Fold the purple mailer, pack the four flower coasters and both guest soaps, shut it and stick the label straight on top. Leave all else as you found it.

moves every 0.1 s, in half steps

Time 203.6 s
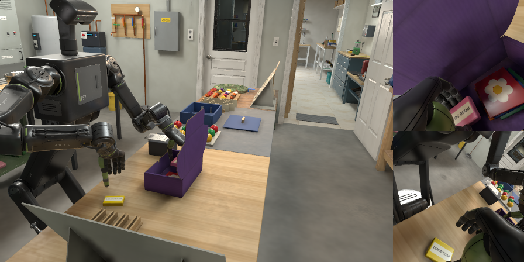C520 R428630479501600500493500600068t515505625i521588625m504588625r487589622l473589609e365573426 L485642537500600499405500532043t515485624i521428626m504428626r487430622l472410609e434624611

L496554502
L497528501
L499508502t500486498i500509498m500505498
Lt500495500i500503500m500502500r500501500
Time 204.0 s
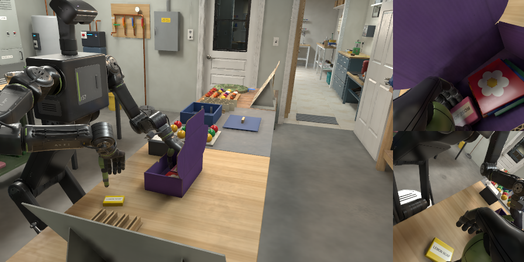C520 R428630479501600500493500600068t515505625i521588625m504588625r487589622l473589609e365573426 L485649537500600499405500532043t515486624i521428626m504428625r487431621l472410609e431625612

L498500503t500501500i500499500m500499500r500499500l500499500
Lt500503500i500496500m500496500r500496500l500497499
Lt500504500i500494500m500494500r500494500l500495498
Lt500508500i500488500m500488500r500487501l500493497
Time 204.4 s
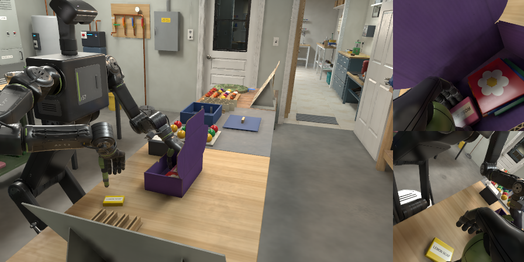C520 R428630479501600500493500600068t515505625i521588625m504588625r487589622l473589609e365573426 L485649537500600500405500532049t515489624i521424626m504424625r487427621l472408608e431626612

Lt500505500i500491500m500491500r500486500l500497499
Lt500501500r500490500l500501501
Lt500497500l500505502
Ll500507502
